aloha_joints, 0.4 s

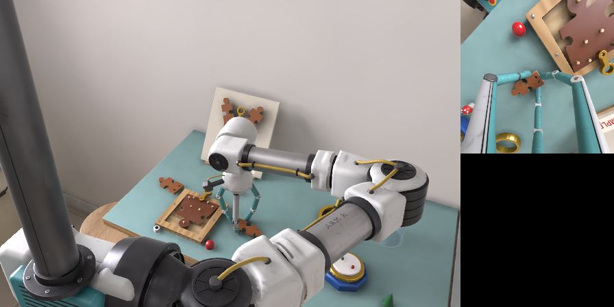R joints 96 39 -99 124 86 -83 70, 498 -83 832, 0 0 -100, 97 26 0, 28, tips 0 -23 199, 11 7 197, -21 15 199. Torso joints 285. Camera -223 -326 1671, 74 27 -62, 33 -94 -1
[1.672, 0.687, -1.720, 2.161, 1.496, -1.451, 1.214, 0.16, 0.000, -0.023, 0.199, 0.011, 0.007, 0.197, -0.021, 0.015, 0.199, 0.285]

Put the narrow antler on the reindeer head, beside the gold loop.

[1.716, 0.661, -1.674, 2.147, 1.569, -1.491, 1.071, 0.08, 0.000, -0.016, 0.197, 0.009, 0.006, 0.196, -0.013, 0.004, 0.196, 0.285]
